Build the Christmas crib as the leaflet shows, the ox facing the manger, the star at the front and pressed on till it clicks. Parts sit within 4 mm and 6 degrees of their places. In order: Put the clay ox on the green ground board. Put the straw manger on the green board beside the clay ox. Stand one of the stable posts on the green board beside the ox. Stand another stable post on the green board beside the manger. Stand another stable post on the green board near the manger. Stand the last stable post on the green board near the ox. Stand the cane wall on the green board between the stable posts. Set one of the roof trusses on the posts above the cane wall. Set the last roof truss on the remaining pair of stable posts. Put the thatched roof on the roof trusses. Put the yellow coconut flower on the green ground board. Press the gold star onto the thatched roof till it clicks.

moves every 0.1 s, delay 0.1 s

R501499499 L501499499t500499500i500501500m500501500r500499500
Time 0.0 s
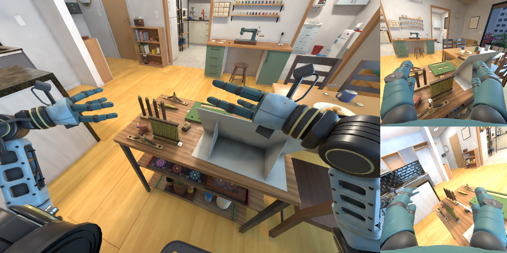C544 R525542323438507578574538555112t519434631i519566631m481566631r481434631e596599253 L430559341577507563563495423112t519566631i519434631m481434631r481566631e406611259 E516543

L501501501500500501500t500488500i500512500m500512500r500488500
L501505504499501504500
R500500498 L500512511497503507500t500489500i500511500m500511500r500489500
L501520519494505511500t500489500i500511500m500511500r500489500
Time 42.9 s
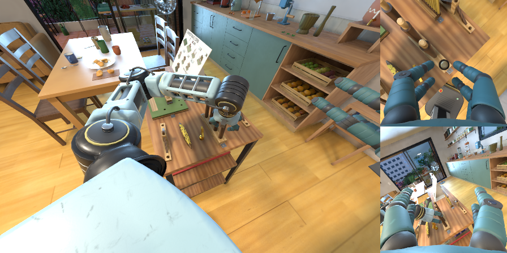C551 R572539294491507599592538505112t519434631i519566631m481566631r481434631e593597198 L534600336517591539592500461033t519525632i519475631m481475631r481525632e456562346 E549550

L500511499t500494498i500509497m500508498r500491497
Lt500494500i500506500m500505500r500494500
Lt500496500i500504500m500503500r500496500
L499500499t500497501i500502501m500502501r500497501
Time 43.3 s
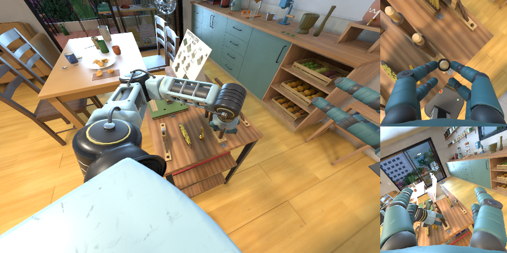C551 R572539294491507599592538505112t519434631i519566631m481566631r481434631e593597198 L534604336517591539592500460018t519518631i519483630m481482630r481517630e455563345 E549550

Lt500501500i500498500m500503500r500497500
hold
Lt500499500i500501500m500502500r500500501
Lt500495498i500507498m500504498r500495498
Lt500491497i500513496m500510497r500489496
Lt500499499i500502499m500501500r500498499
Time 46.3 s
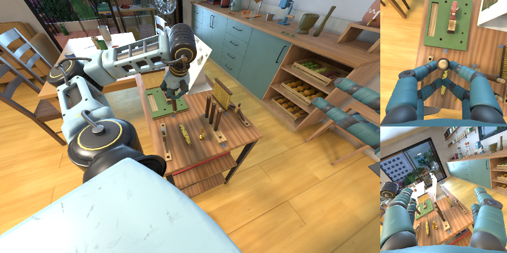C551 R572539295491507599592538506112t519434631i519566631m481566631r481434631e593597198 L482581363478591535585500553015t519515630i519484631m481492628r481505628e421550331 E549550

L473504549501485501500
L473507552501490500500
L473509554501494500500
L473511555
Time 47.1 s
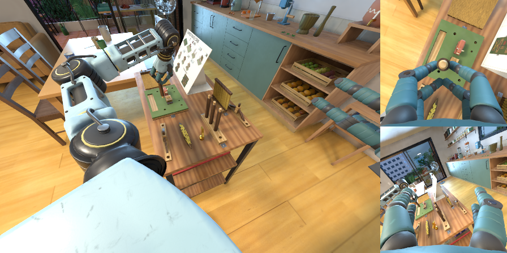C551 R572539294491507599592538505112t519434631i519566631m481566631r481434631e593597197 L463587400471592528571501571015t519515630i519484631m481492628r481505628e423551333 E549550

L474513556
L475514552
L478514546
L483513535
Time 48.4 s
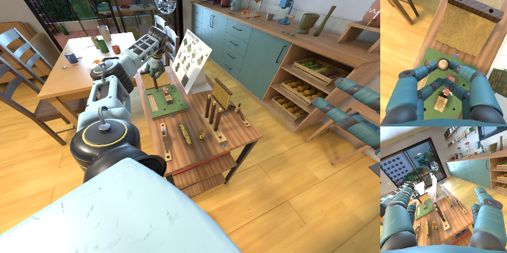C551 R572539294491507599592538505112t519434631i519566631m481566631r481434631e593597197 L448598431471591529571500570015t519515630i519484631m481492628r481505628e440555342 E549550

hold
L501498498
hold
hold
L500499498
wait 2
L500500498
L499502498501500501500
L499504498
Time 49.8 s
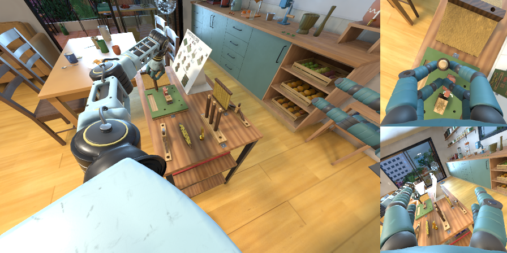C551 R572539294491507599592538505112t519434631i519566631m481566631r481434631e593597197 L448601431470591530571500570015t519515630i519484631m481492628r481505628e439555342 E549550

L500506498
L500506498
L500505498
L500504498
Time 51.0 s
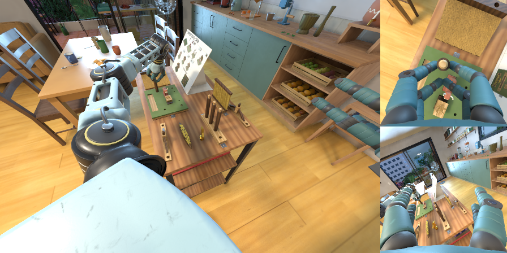C551 R572539294491507599592538505112t519434631i519566631m481566631r481434631e593597197 L448604431470590530571500570016t519516631i519484631m481492628r481505628e439556342 E549550

Lt500507500i500494500m500491501r500511501
Lt500506500i500494500m500489502r500513502
Lt500503500i500497500m500490502r500512502
Lm500493502r500508502
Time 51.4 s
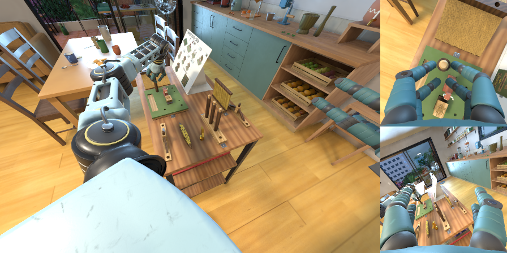C551 R572539294491507599592538505112t519434631i519566631m481566631r481434631e593597197 L448604431470591530571500570029t518522631i519477631m481483629r481516630e439556341 E549550

hold
hold
hold
Lm500499500r500501500
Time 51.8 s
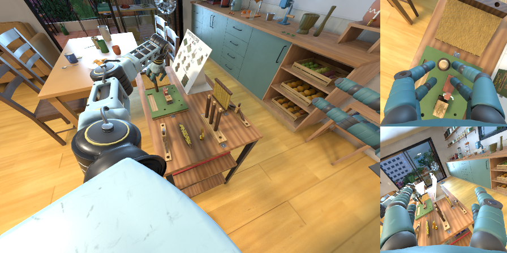C551 R572539294491507599592538505112t519434631i519566631m481566631r481434631e593597197 L448604431470591530571500570029t518522631i519477631m481479631r481521631e439556341 E549550

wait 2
L500495498
L502490496
L505482493
L508475490t500503500i500498500m500497500r500503500
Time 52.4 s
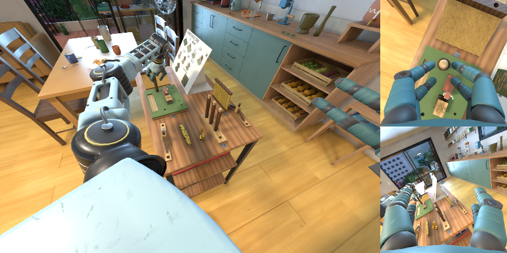C551 R572539294491507599592538505112t519434631i519566631m481566631r481434631e593597197 L449602430470591530571500570029t518522631i519477631m481478631r481522631e438556341 E549550

L515468483
L522466476
L531468467501503500500
L537473461501507500500
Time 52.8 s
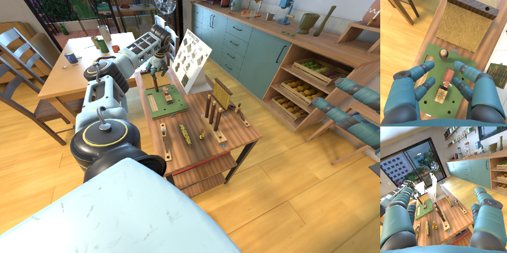C551 R572539294491507599592538505112t519434631i519566631m481566631r481434631e593597197 L453593425470590531571500570033t518525631i519475631m481475631r481525631e436554340 E549550

L542480455501512500500
L544487452502516500500
L545492451502519500500
L545494450502521500500
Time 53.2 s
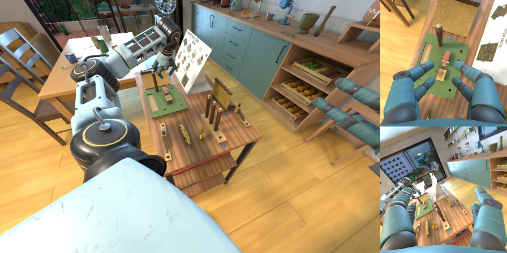C551 R572539294491507599592538505112t519434631i519566631m481566631r481434631e593597197 L467585411474589537580498561034t518525631i519475631m481475631r481525631e430552337 E549550

L546495450502522500500
L547496450502523500500
L547496450502523500500
L546496450502523500500
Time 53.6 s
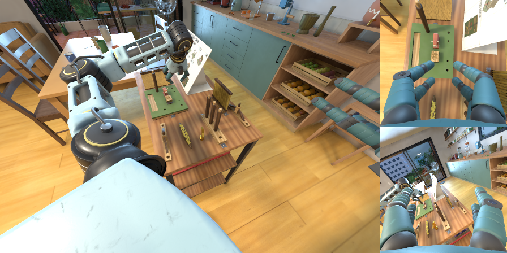C551 R572539294491507599592538505112t519434631i519566631m481566631r481434631e593597198 L484583395484587546593497538034t518525631i519475631m481475631r481525631e426551335 E549550

L546495450502522500500
L547495450502522500500
Re500500501 L547495450503523500500e519501511
L547496450503523501500
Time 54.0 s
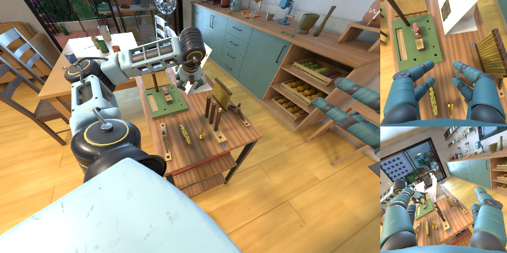C551 R572539295491507599592538505112t519434631i519566631m481566631r481434631e593597198 L500582378497586552599497511034t518525631i519475631m481475631r481525631e429552337 E549550

L546499451503523501500
L545505453502523500500
L543513457502522500500
L540519463502520500500
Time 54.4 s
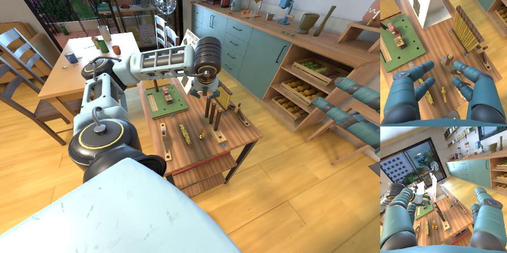C551 R572539295491507599592538505112t519434631i519566631m481566631r481434631e593597198 L519582359512583554598498480034t518525631i519475631m481475631r481525631e440553342 E549550

L533522472502516500500
L523522479501512500500
L510517485
L500511489
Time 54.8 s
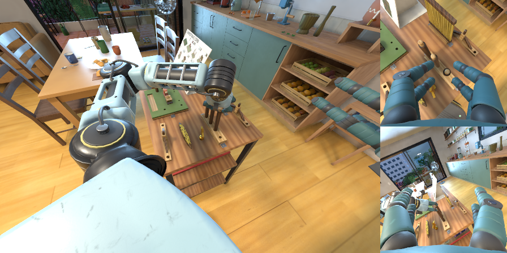C551 R572539295491507599592538505112t519434631i519566631m481566631r481434631e593597198 L529589351521582553593500464034t518525631i519475631m481475631r481525631e446556344 E549550

L497505493500502499500
L498502497
L499500499
hold
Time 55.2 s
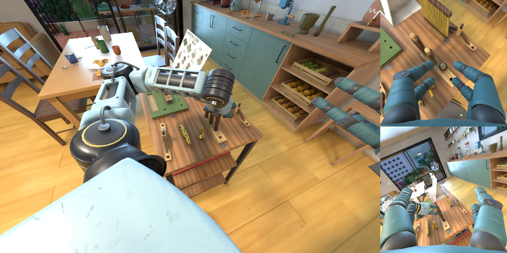C551 R572539294491507599592538505112t519434631i519566631m481566631r481434631e593597198 L530592348523582553592499461034t518525631i519475631m481475631r481525631e445557344 E549550

hold
hold
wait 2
L499500500
hold
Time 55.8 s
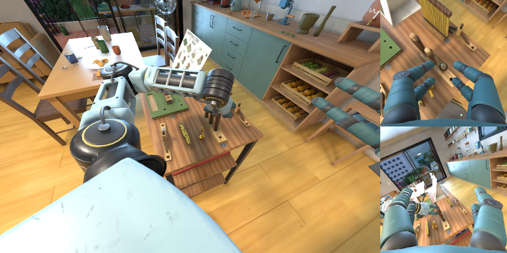C551 R572539295491507599592538505112t519434631i519566631m481566631r481434631e593597198 L529592348524582552592499460034t518525631i519475631m481475631r481525631e445557344 E549550

hold
hold
L503503501
L506507503500500501500
L506516503
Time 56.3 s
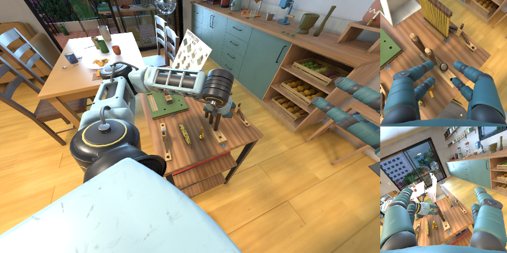C551 R572539295491507599592538505112t519434631i519566631m481566631r481434631e593597198 L530593349523582552592499460034t518525631i519475631m481475631r481525631e446557344 E549550

L505522502
L501525499
L497523497t500495500i500506500m500506500r500494500
L494517495t500489500i500511500m500512500r500489500
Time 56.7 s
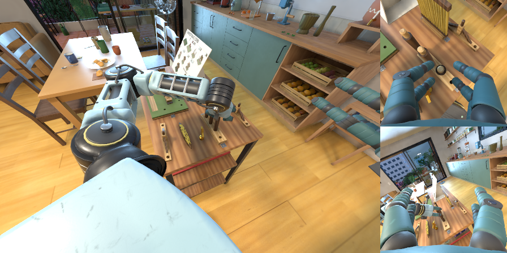C551 R572539294491507599592538505112t519434631i519566631m481566631r481434631e593597198 L531600350523582552592500460034t518525631i519475631m481475631r481525631e446560344 E549550

L492511493t500491500i500508500m500508500r500492500
Lt500497499i500506498m500506498r500494498
Lt500497500i500504500m500503500r500496500
L499500498500499501500i500504499m500505499r500495499
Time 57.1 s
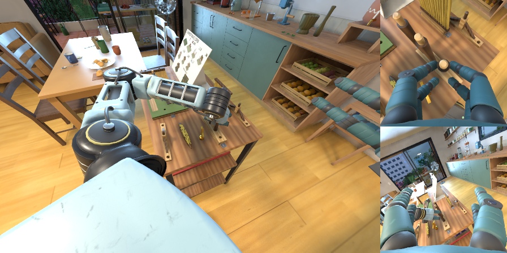C551 R572539294491507599592538505112t519434631i519566631m481566631r481434631e593597198 L529604348523582552592500460017t518517630i519484630m481484630r481516630e444560343 E549550

Lt500494499i500507498m500508498r500492498
Lt500496498i500506498m500505498r500495498
Lt500495498i500508497m500505498r500495498
hold
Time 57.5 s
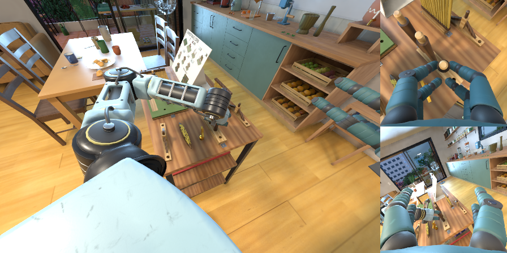C551 R572539295491507599592538505112t519434631i519566631m481566631r481434631e593597198 L529604348522582553592500461015t518515631i519484631m481490629r481510629e445560344 E549550

Lt500495499i500508498
Lm500502500
Li500508498r500499500
Lt500494498i500509497r500498500
L500499500
L502497502
L505494504e504496502
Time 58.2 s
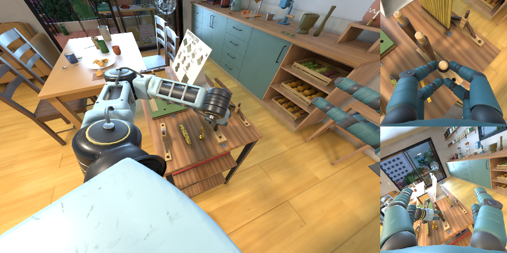C551 R572539295491507599592538505112t519434631i519566631m481566631r481434631e593597198 L529604348522582553592501461014t518515631i519485631m481493629r481507629e445560344 E549550

L505489504500499500500
L503485502500497499500
L498484500500494499500
L494486498500490500500
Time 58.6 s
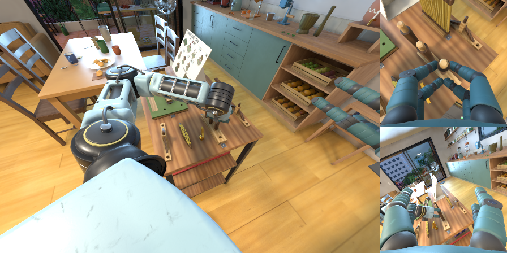C551 R572539294491507599592538505112t519434631i519566631m481566631r481434631e593597198 L531600349521582553593500463014t518515631i519485631m481493629r481507629e446559344 E549550

L490489496500486500500
L488492495499482500500
L485494496499481500500
L480494499499480500500i500510497m500502499r500498499
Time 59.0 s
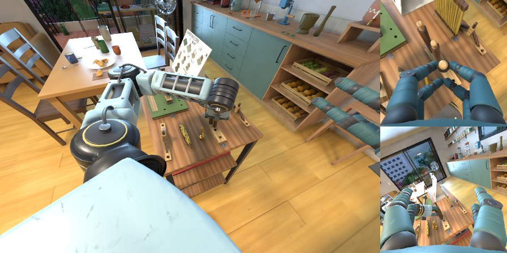C551 R572539294491507599592538505112t519434631i519566631m481566631r481434631e593597198 L527597349512583555598499480014t518515631i519485631m481493629r481507629e449558345 E549550

L471495508499480500500t500493497i500511496m500503498r500497498
L462495518499479500500
L454497526499480500500t500493498m500503499r500498499
L449498529499481500500i500512495m500504498r500496498
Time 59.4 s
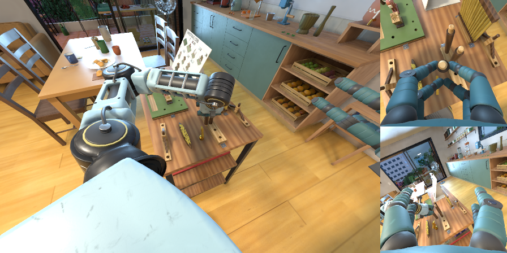C551 R572539294491507599592538506112t519434631i519566631m481566631r481434631e593597198 L514595354497584555600499508014t518515630i519485631m481493628r481507628e442557343 E549550

L445499529499483500500t500491497i500514494m500506497r500494497
L443499527499483500500m500506498r500495498
L442499522499482501500i500513495m500505498
L442500518499481501500t500492497m500504498r500496498
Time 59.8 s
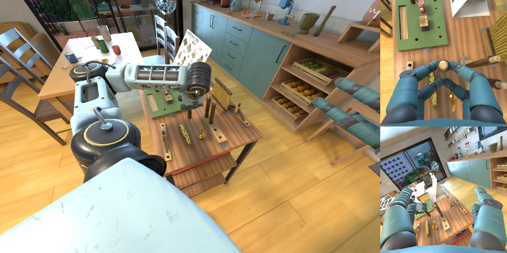C551 R572539294491507599592538506112t519434631i519566631m481566631r481434631e593597198 L494595364486585551596499529013t518515631i519485631m481494628r481506628e426552335 E549550

L445500515499480500500
L449500516499480500500i500512496m500503499
L458500525499480500500r500497499
L466499537500480501500
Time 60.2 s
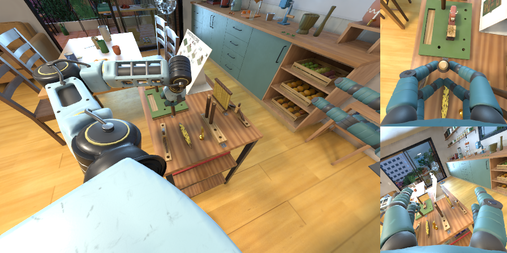C551 R572539295491507599592538506112t519434631i519566631m481566631r481434631e593597198 L477596369475586546587499549014t518515631i519485631m481494628r481506628e417548328 E549550

L474500542500481501500
L479501541500484500500
L484504531500488500500
L489505521500492500500
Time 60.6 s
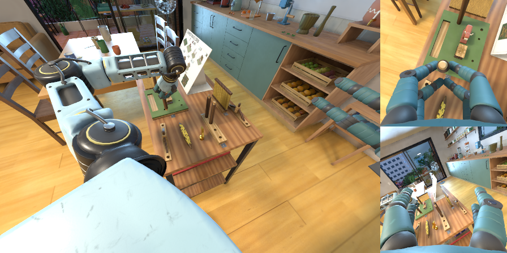C551 R572539295491507599592538505112t519434631i519566631m481566631r481434631e593597198 L467596384466586538574500567014t518515631i519485631m481494628r481507628e417548328 E549550

L495505510t500493498i500511496m500503499r500497499
L499504504m500502499
Lt500494498r500498499
L501501499
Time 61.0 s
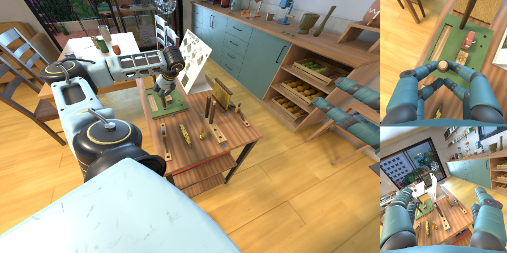C551 R572539294491507599592538505112t519434631i519566631m481566631r481434631e593597198 L465599388464586536571500571014t518515631i519485631m481493628r481507628e419549329 E549550

Li500510496m500501499
Lr500499499
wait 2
Li500511496m500503499r500497499
Lt500493498i500512496
L500499498m500504499r500496499
hold
Li500511496m500503499r500497499
Lt500494497i500510496m500502499r500498499
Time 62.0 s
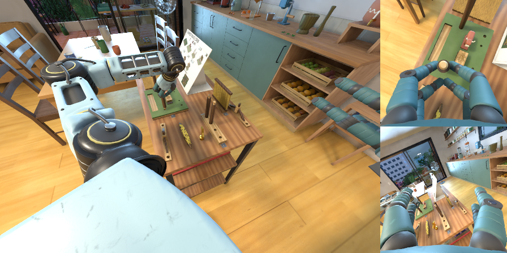C551 R572539294491507599592538505112t519434631i519566631m481566631r481434631e593597198 L465599388464586536571500571014t518515631i519485631m481494628r481507628e419549329 E549550

Lt500495498i500509497m500500499r500500499
Li500508497m500499500r500501500
Li500509497m500501500r500499500
L500502498501500501500t500492497i500512495m500504498r500496498
L500504498i500513495m500506498r500494498
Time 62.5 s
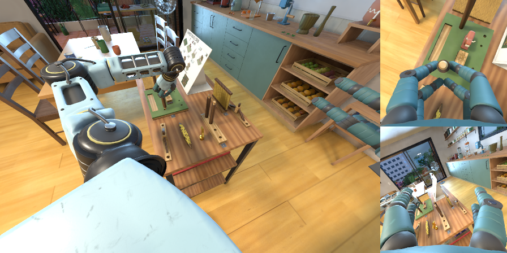C551 R572539295491507599592538505112t519434631i519566631m481566631r481434631e593597198 L465599388464586536571500571014t518515631i519485631m481493628r481507628e419549329 E549550

L500505498m500505498r500495498
L499505499
L499505499m500504498r500496498
L500499499
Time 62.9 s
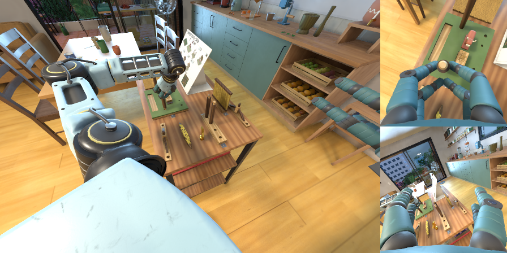C551 R572539295491507599592538505112t519434631i519566631m481566631r481434631e593597198 L465600388463585537571500571013t518515630i519485631m481494628r481506628e419549330 E549550

hold
hold
hold
hold
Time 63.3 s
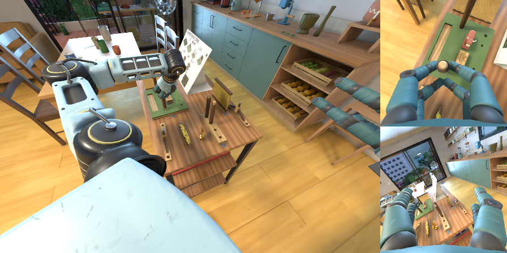C551 R572539295491507599592538505112t519434631i519566631m481566631r481434631e593597198 L465600388463585537571500571013t518515630i519485631m481494628r481506628e419549330 E549550

hold
L499496499
L499493499499500501500
hold
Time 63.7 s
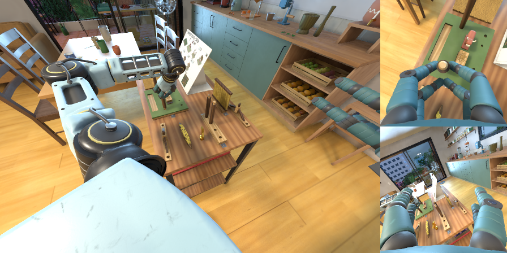C551 R572539295491507599592538505112t519434631i519566631m481566631r481434631e593597198 L465600388463585537571501571013t518515630i519485631m481494628r481506628e419549329 E549550

L499496499499500501500
hold
hold
hold
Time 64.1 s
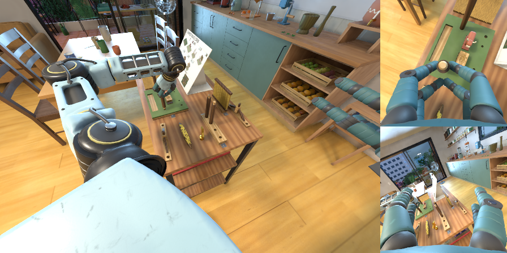C551 R572539294491507599592538505112t519434631i519566631m481566631r481434631e593597198 L465599388462585535571502571013t518515630i519485631m481494628r481506628e419549330 E549550

L500500499
L500502499
L500504499501500501500
L500505498
L500505498
